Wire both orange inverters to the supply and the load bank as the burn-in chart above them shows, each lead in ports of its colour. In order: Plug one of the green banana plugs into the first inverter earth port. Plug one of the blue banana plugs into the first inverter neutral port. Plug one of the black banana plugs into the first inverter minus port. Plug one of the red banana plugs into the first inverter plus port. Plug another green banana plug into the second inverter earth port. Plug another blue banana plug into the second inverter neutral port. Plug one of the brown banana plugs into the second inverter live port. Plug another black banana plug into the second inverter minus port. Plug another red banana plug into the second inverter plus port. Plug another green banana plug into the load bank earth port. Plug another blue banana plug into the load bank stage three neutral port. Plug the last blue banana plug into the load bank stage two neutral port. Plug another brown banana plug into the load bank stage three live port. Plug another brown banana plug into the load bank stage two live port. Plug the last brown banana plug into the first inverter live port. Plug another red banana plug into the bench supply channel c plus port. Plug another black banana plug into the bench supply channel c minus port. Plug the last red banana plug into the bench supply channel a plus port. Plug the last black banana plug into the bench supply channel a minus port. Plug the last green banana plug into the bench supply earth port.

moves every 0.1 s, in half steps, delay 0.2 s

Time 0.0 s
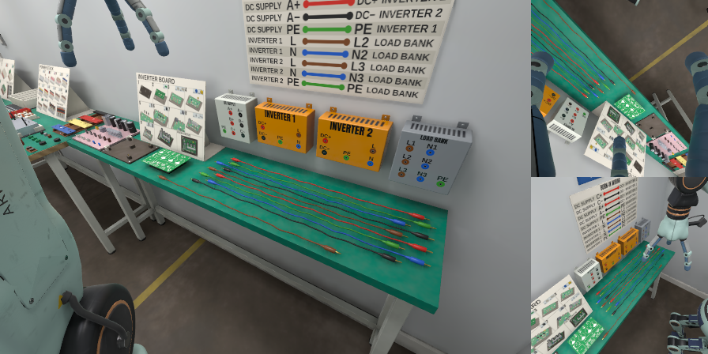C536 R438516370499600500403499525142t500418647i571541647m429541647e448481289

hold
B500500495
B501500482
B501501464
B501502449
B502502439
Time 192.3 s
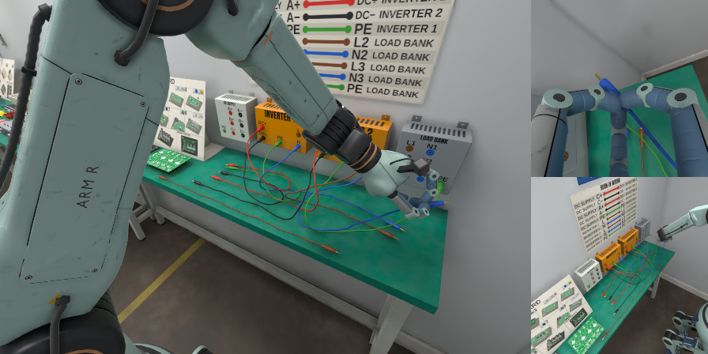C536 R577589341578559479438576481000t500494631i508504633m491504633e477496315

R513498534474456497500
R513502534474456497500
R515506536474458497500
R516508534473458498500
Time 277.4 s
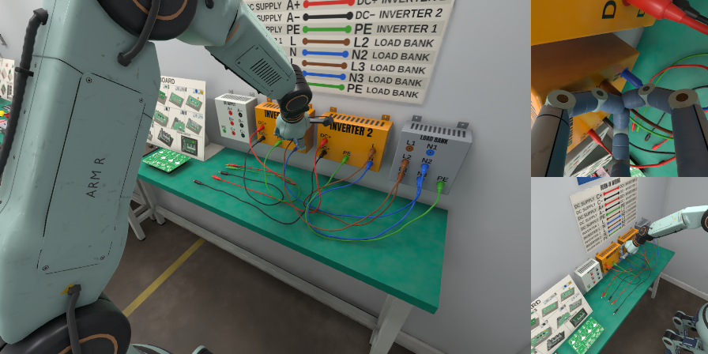C536 R520590422511577563438555444000t500497630i509506634m492507634e470497323

R498496496t500488503m493503499
R493490489t500490503i505504501
R485480480t500493501i502501500m498501500
R473472470500502503500t500499500
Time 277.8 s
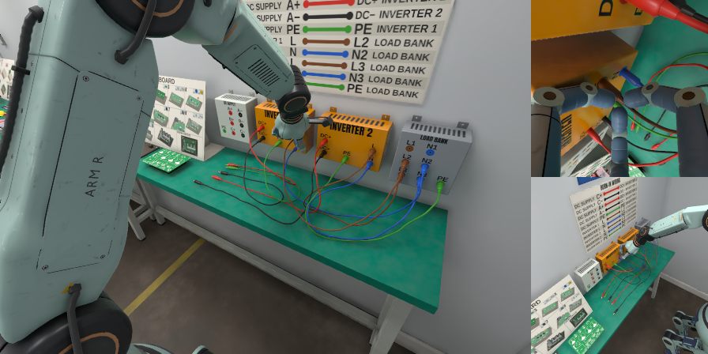C536 R519590421511577563438555444014t500484632i513507633m487507632e470496322

R460470461502518520500t500502500
R449474458501534537500t500503500
R445480462501540545500
R445488470500542547500
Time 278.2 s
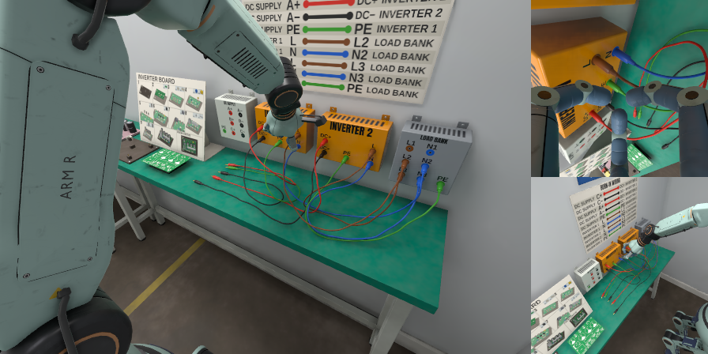C536 R512584414510577563428549451018t500482633i514508633m486508632e465491315

R445492478499540546500
R446494484499540548500
R448498491497540547500
R450500495494540547500
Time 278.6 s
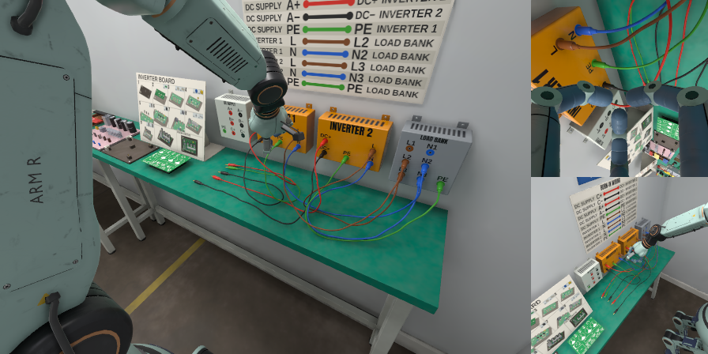C536 R500581408502578562404520478017t500483633i514508633m486508632e459487308

R452502499493538546500
R452504504492538548500
R456508513492540548500
R458510517489540548500
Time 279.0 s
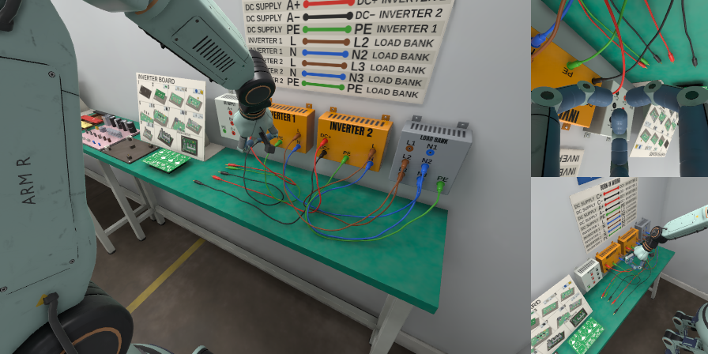C536 R489582407492579561402484508017t500483633i514508633m486508632e457486306

R461514519486538545500
R462518523486538545500
R466522529484540544500
R470526530481540544500
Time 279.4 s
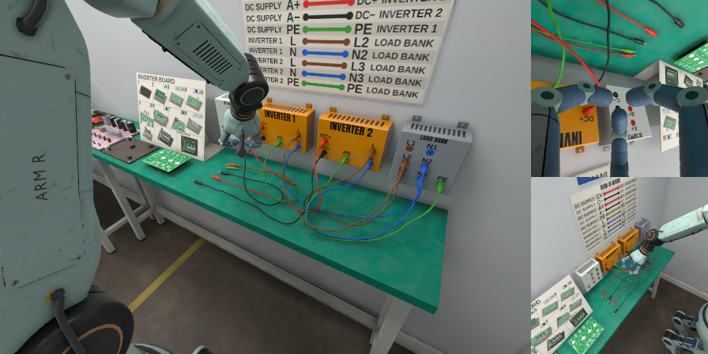C536 R479584411482579558420454538017t500483633i514508633m486508632e458487309

R472530534480540543500
R476534538478538542500
R478540542478540542500
R481546544478540539500
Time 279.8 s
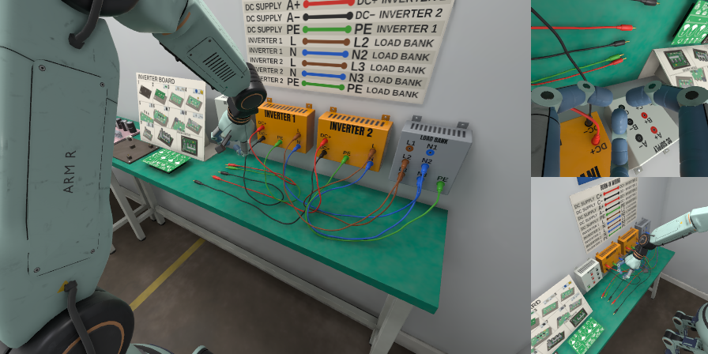C536 R472590418472580554455440566017t500483633i514508633m486508632e460491318

R486554545474542538500
R490560546474542538500
R493568549472542537500
R496572549475540534500t500501500
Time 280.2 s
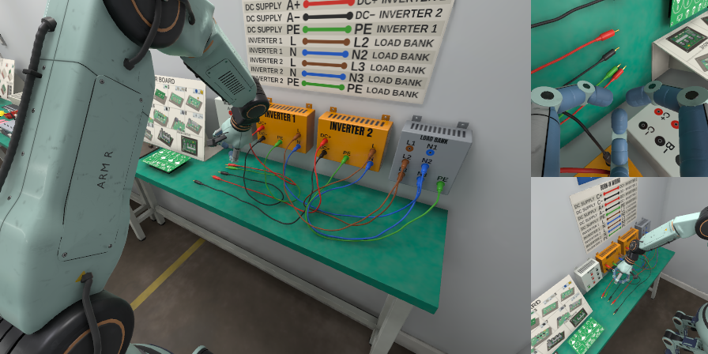C536 R469599426465579550490444582017t500483633i514508633m486508632e464500330

R497572541478532526500m500500501
R499566533483522520500
R499552523491510511500
R498538514496504505500
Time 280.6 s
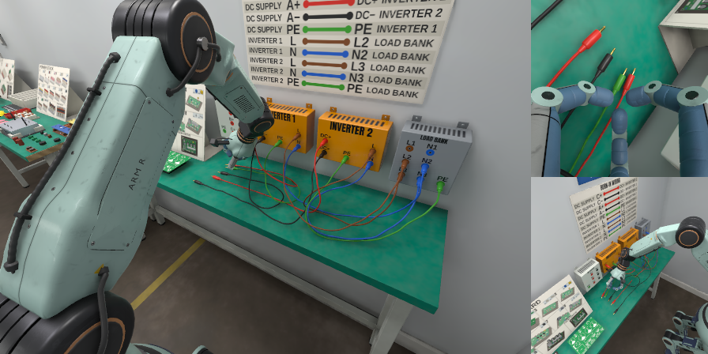C536 R467616437458579545529465589016t500484633i514508633m486508633e469513344

R499518507
hold
R500502500
hold
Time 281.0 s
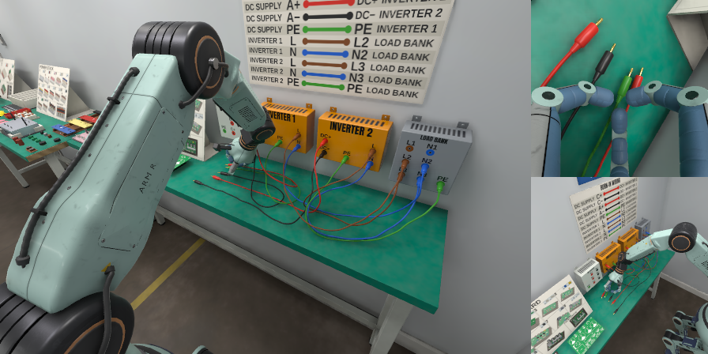C536 R467623440457579544533469589016t500484633i514508633m486508633e470520349

hold
hold
hold
hold
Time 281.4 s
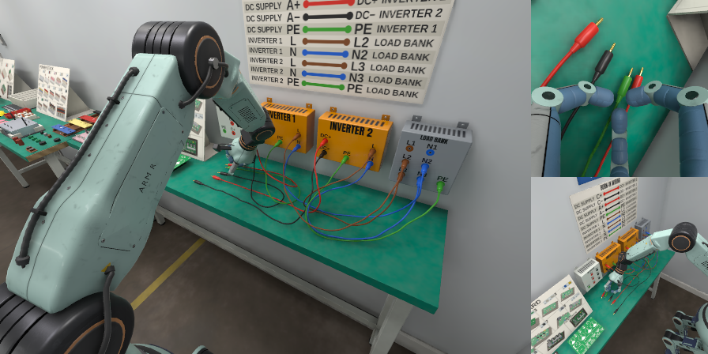C536 R467623440457579544533469589016t500484633i514508633m486508633e470520349

hold
hold
hold
hold
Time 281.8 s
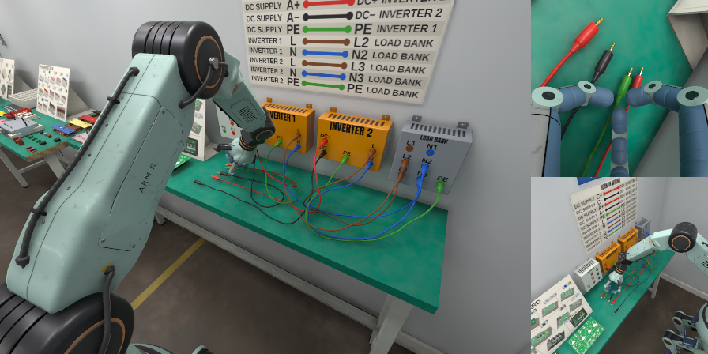C536 R467623440457579544533469589016t500484633i514508633m486508633e470520349

hold
hold
R501508508500502503500
R500514516500506503500
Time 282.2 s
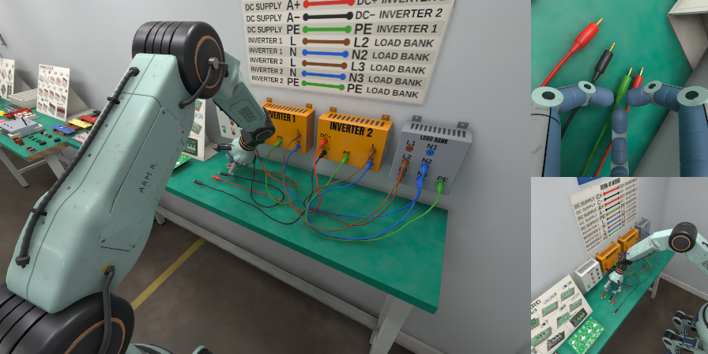C536 R467623440457579544533469589016t500484633i514508633m486508633e470520349

R500516518499508502500
R500516518499508502500
R500518516
R498520512
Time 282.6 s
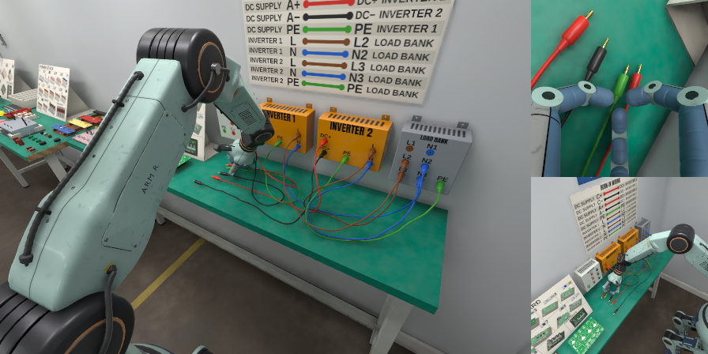C536 R467626443459579546538469587016t500484633i514508633m486508633e470522351

R498518509
R499516504
R499512502500500500500
R499512502t500505500i496498500m504497500
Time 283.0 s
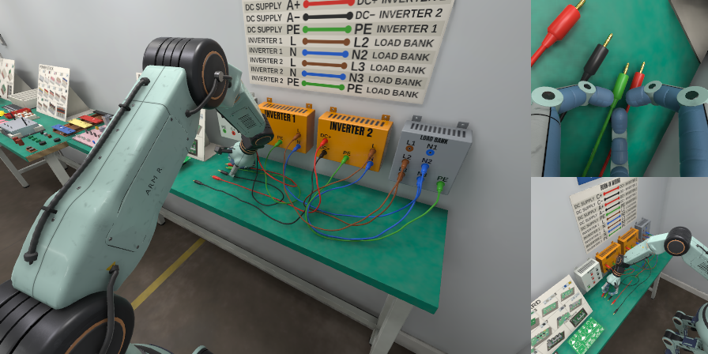C536 R467629445459579546539469587016t500484633i514508633m486508633e471525353

hold
Rt500505500i496498500m504497500
Ri496498500m504496499
Rt500499500i496498500m504496500
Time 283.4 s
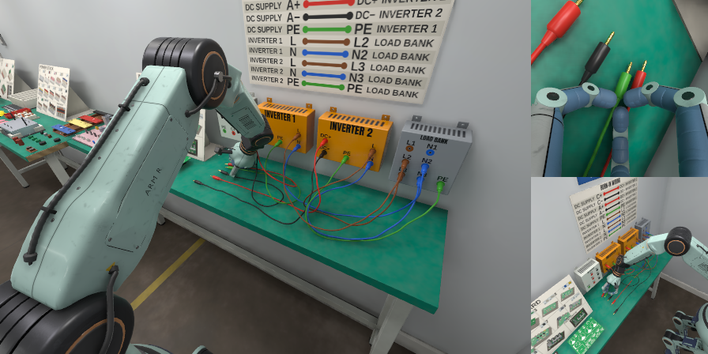C536 R468629445460579546539469587010t500488633i511506633m489508633e470525353

Ri498499500
Ri500501500
Rt500504498i495498497m505497496
hold
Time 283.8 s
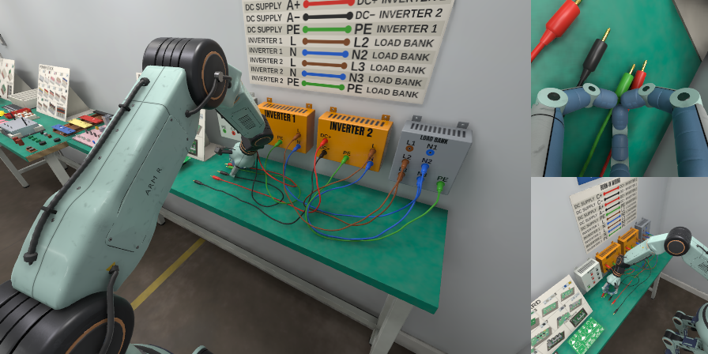C536 R468629445460579547539469587006t500489633i509505633m491506634e470526353

Rm504497496
Rt500504498i495497498m504496496
Rt500504498i496498498m505495496
Rt500505497i496497497m506495495
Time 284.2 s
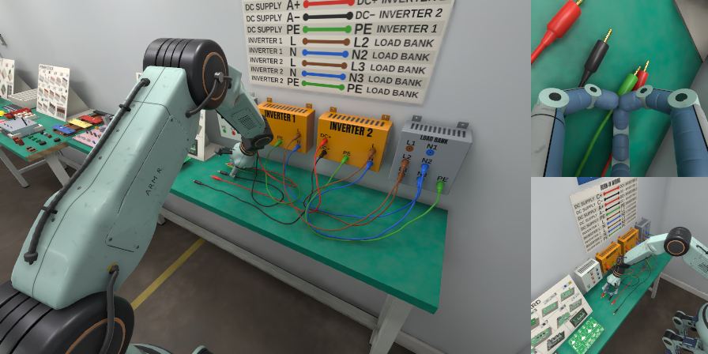C536 R467630445460579546539469587002t500490632i506504631m493506633e470526353

Rt500506497i495497497m506494495
Rt500506496i495497496m507494494
Rt500507496i494497496m508493493
Rt500507495i493496495m509492492
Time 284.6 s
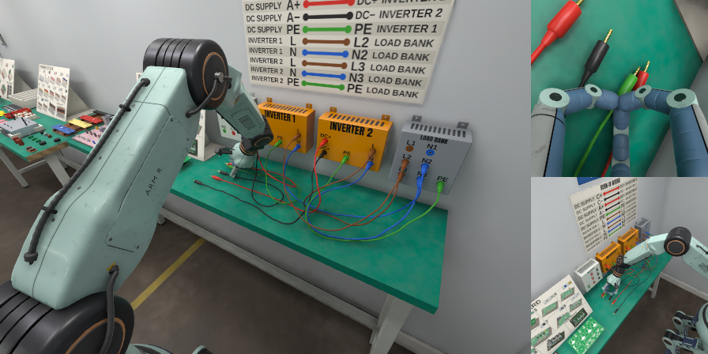C536 R467630445460579546539469587001t500491632i506503630m493507633e470526353

hold
R497502500t500508494i492496494m510492491
R497494500t500509494m511491490
R496486499i491495493
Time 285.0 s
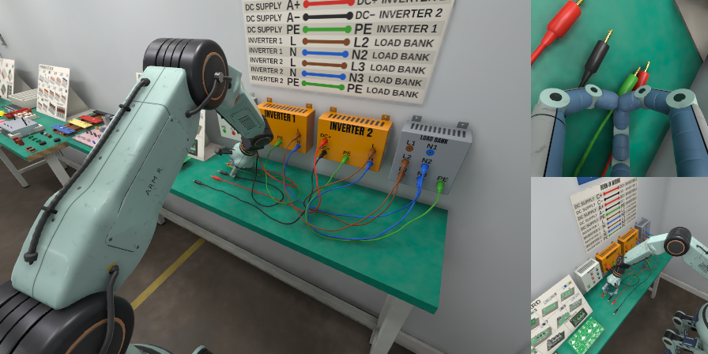C536 R467630445460579546539469587001t500491632i506503630m493507633e470526353

R495480496t500510493i490495492m512490489
R495476493i491495493
R492472488
R493478486
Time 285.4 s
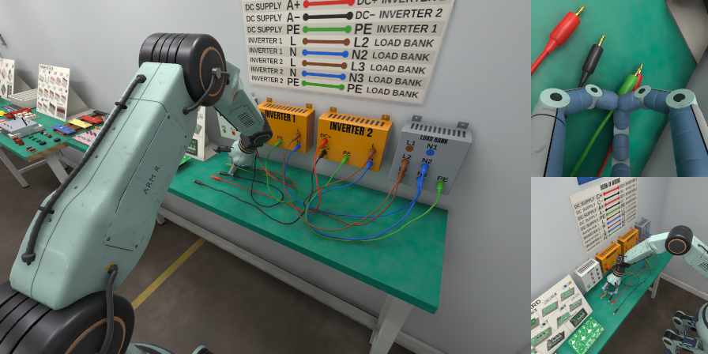C536 R467627445459579546539469587001t500491632i505503630m493507633e470524352

Rt500511492i489494491m514490487
R500498500t500510494i491495493m512491490
hold
Rm512490489
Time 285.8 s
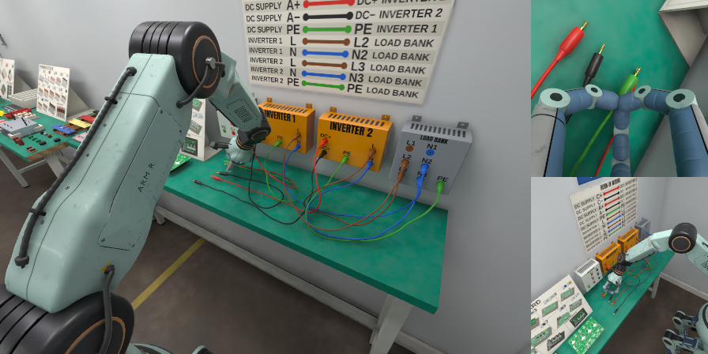C536 R465623443459579546539469587001t500491632i505503630m493507633e469520350

hold
R500498500t500510493i490494492m513490489
R500478497503500500500
R500452497506500499500
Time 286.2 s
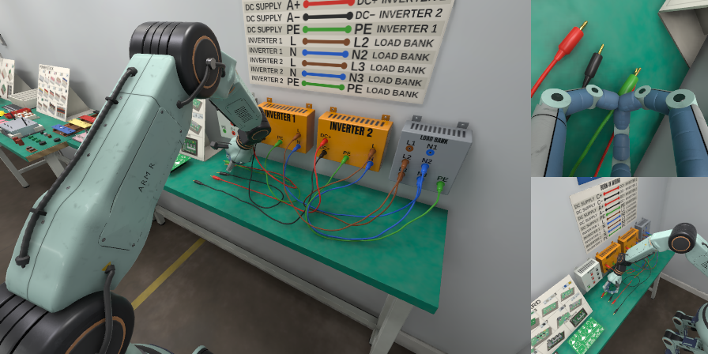C536 R465623443459579546539469587001t500491633i505503631m493507633e469520350

R498422496511502499500
R495402496516504503500
R491400495523512514500
R487412497531522526500t500511492i489494491m513489487
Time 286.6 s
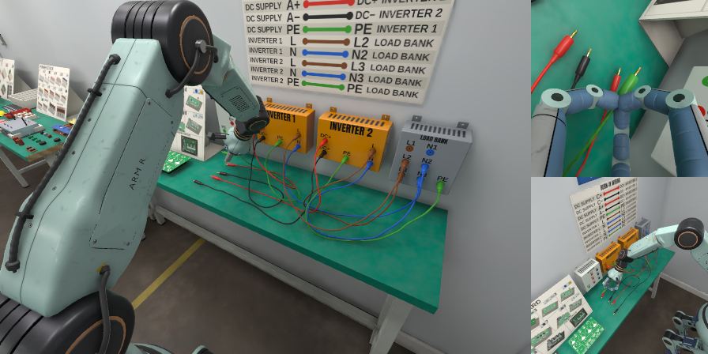C536 R465610442460576551540464584000t500491633i505503631m493507633e468514345

R486434498533528530500t500512491i487493489m515488486
R484454500529532527500t500513490i486492488m517487484
R482468503528538523500t500514489i485491487m517487483
R481480505526542519500
